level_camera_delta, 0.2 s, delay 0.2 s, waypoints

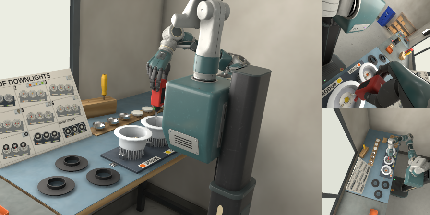R 28 410 1415, -6 100 2, -40 -1 -92, 35, tips 25 19 124, 23 70 126, 4 68 126, -10 43 56, -22 42 50. Base. Camera 664, 3 33 94, 100 -9 0

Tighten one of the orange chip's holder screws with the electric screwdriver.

R500495500500493500484t500531491i499482495m501487495r500500500l501499501 B499499500
